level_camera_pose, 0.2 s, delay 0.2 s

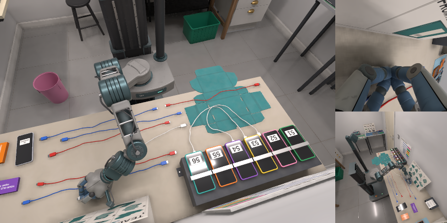R -327 822 72, -68 65 -34, -72 -54 43, 0, tips 0 -8 158, 9 0 158, 0 8 158, -10 0 158. Base. Camera 1668, 2 86 50, 100 -2 0
R418706268432565466428446543000t500500500i500500500m500500500r500500500 B500500500

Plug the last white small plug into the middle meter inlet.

R419700270t500531477i458500463m500459465r542500464
